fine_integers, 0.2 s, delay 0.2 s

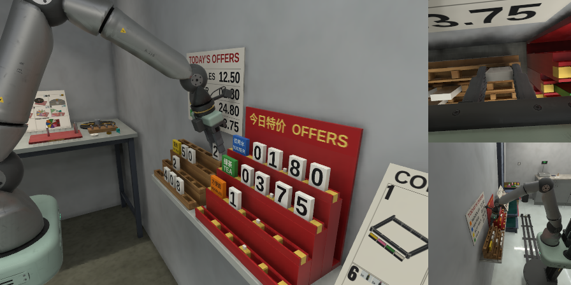R 589 -38 169, 34 0 -94, 1 -100 0, 35. Base. Camera 184 -683 408, 50 82 -28, 85 -52 0
58943,-3824,16920,-30921,-135,-5472,3493,0,0,0

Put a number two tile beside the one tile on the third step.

57930,-5259,23731,-30925,-142,-5451,2593,1,13,0
